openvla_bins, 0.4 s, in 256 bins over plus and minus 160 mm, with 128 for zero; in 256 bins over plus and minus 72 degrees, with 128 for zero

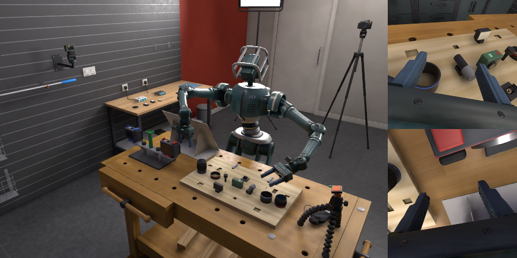R -53 94 1802, 2 91 41, -73 -27 63, 76. L 389 271 1484, -91 41 -13, -29 -38 88, 76. Base. Camera 969, -1 -92 -40

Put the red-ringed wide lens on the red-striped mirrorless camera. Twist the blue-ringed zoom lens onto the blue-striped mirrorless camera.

128 128 128 128 128 128 177 128 128 128 128 128 128 176 129 175 132
